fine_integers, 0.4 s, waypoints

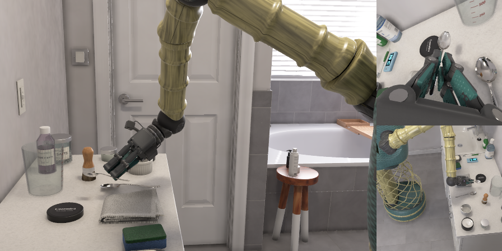R 726 -476 91, 75 37 -55, -11 -76 -65, 6. Camera 642 667 498, -11 -97 -23, -99 11 2
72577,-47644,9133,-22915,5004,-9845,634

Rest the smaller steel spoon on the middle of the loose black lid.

77657,-41837,7862,-27187,-1460,-9976,0
